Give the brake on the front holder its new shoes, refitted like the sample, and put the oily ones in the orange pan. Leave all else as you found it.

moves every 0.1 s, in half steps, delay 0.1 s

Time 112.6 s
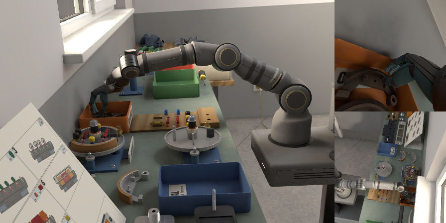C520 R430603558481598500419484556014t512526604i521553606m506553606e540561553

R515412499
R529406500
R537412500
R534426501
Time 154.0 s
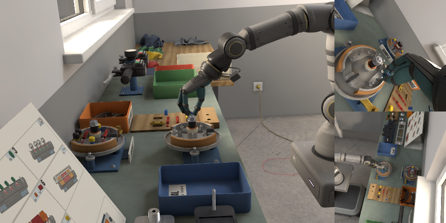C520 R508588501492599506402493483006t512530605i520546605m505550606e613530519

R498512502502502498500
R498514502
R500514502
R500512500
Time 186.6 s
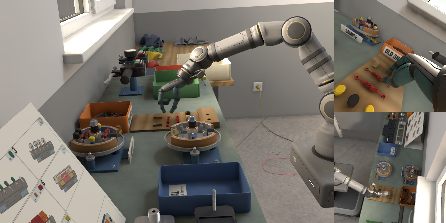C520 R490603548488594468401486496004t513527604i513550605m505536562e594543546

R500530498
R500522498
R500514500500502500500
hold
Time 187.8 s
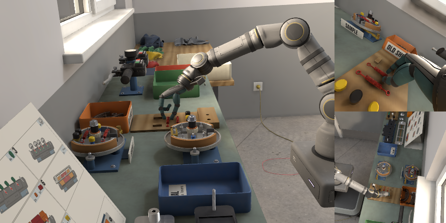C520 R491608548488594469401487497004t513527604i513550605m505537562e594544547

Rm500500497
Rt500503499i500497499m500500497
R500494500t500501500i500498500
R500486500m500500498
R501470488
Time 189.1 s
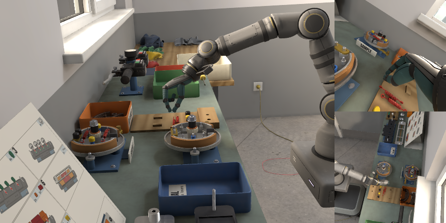C520 R495593525487594469401486498000t513532603i514546605m506536558e602535533

Ri501495498m500500497
Rt499497501i499503501m500500502
Rt500500501i500501501m500500502
Rt500503499i500498499m499500500
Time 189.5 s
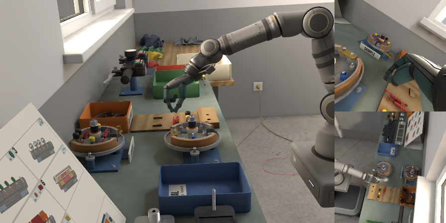C520 R496593522488594469401486498000t513533603i514544604m506536559e603534531

Ri501495499m500500497
Rt499498501i499503501m500500501
Rm500500502
R500502502t500493501i499508501m500500502
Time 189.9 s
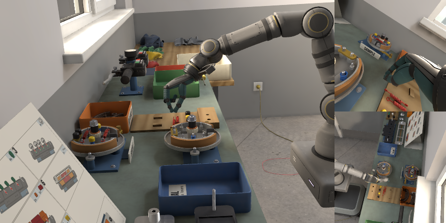C520 R495593522488594469401486498000t513532604i514545605m505536560e603534531

R498514510505502497500i499507500m500500502
R494526519509504496500m500500501
R492538529511504494500
R491546531514504493500
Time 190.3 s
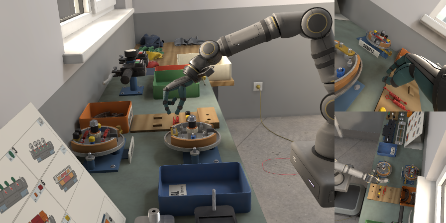C520 R495595524489595472401488499005t513527604i513552605m505536562e602535532

R492546527511504494500
R494544519509504496500
R497540512
R499536506
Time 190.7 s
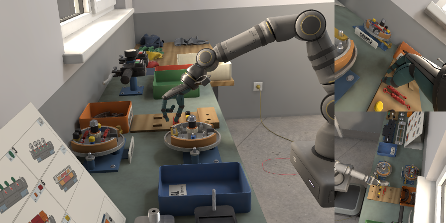C520 R494603528491597479400491500006t513526604i513553605m505536562e598536533

R493524503
R487514503
R481506504
R481502504
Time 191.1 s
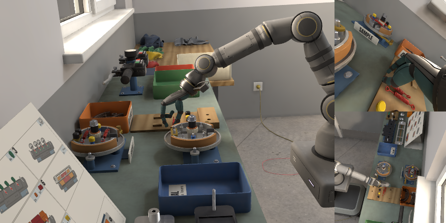C520 R492608529491597479400491501006t513526604i513553605m505536562e596538534

R479500502
R481496502
R485484503500502500500
R492472507500506500500
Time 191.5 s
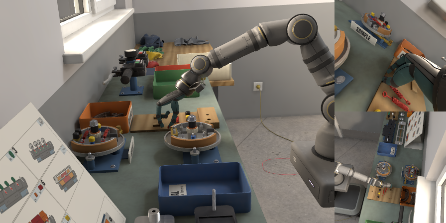C520 R489607529491597479400491501006t513526604i513553605m505536562e593539535

R504468519500508500500
R515474536500510500500
R520482547500510500500
R521490554500510500500
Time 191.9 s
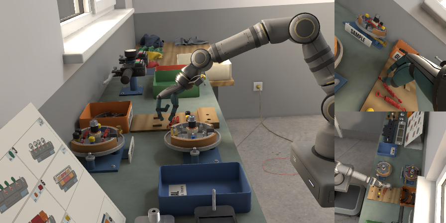C520 R490603533490597480401491506006t513526604i513553605m505536562e594538534

R520496549500508500500
R517498543500506500500
R510500527500504500500
hold
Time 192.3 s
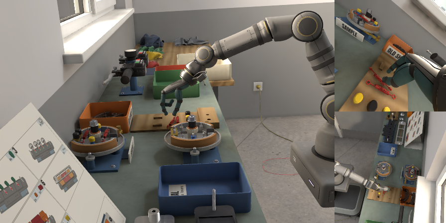C520 R493602542489597480401491511006t513526604i513553605m505536562e598537535

hold
hold
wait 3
R499500496505504497500
R498502489511508496500
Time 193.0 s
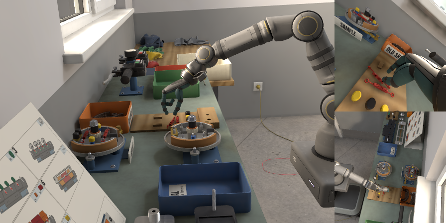C520 R493602542489597480401491511006t513526604i513553605m505536562e598537535

R496504479519514496500
R496508471528518494500
R495508466530520494500
R493508466532520495500
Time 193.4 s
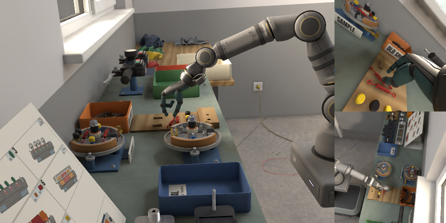C520 R493603539491599490402493517006t513526604i513553605m505536562e597536530

R493510474526516495500
R496514483519512498500
R498520491
R499524496504504499500
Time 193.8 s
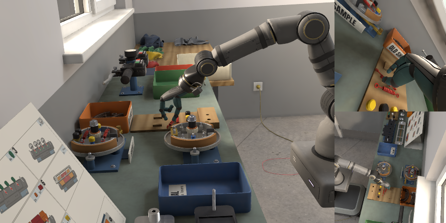C520 R492605535493600507404492525006t513526604i513553605m505536562e596536522

R500520498
hold
hold
R500500502
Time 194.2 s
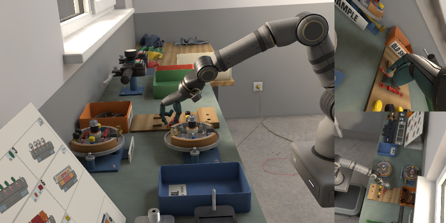C520 R492608534494599509404492527006t513526604i513553605m505536562e594537520

hold
Rt500499501
Rt499499501
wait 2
Rt499504500i500497501
Rt500504500
Ri501496500
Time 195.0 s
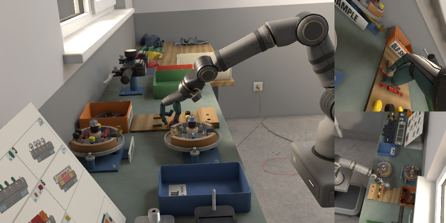C520 R492608534494599509404492527004t513528605i513552606m505536562e594537520

Rt501506498i501495498m500500499
R500494500t500502499i500498499m499500500
R500480500i500498500m499500500
R502468500499498496500i500499500
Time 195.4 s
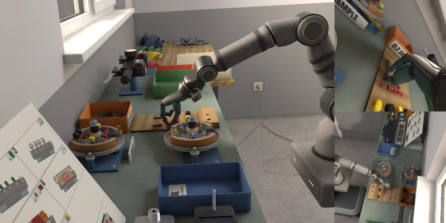C520 R492608534494599509404492527001t513530604i513550605m505536562e594537520

R509464498495496487500t501505498i501495498m501500499
R517470496493494476500t501507498i501493497m501500497
R524478493491492465500
R528484492490490461500m500500497
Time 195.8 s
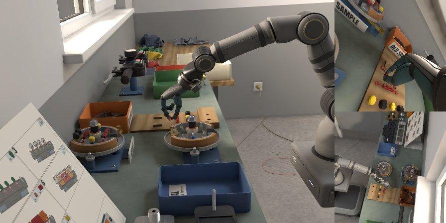C520 R495602534503600507403501525000t513530604i513549605m505537561e595536522

R531490490489488459500m500500497
R531492490489488457500
R531494490489488457500
R531494490491490457500m500500497
